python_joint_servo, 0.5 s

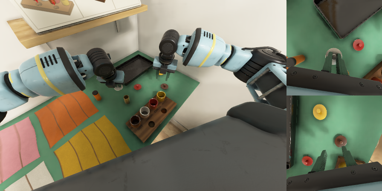R joints 109 46 -79 99 76 -94 88, 550 -261 88, 9 -7 -99, -59 -81 0, 44. L joints 117 15 -93 90 71 -74 55, 577 -5 86, 33 -14 -93, -39 -92 0, 13. Torso joints 368. Base. Head -19 54. Camera 197 -24 480, 55 -19 -81, -32 -95 0
right.servo_j([1.898, 0.805, -1.378, 1.735, 1.331, -1.641, 1.533])
right.gripper.move(0.044)
left.servo_j([2.045, 0.269, -1.624, 1.571, 1.230, -1.286, 0.956])
left.gripper.move(0.013)
torso.move(0.368)
base.move(0.000, 0.000, 0.000)
head.move(-0.330, 0.948)

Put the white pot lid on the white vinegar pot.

right.servo_j([1.932, 0.624, -1.365, 1.137, 1.378, -1.605, 1.170])
right.gripper.move(0.035)
left.servo_j([2.080, 0.210, -1.623, 1.802, 1.222, -1.369, 1.155])
left.gripper.move(0.009)
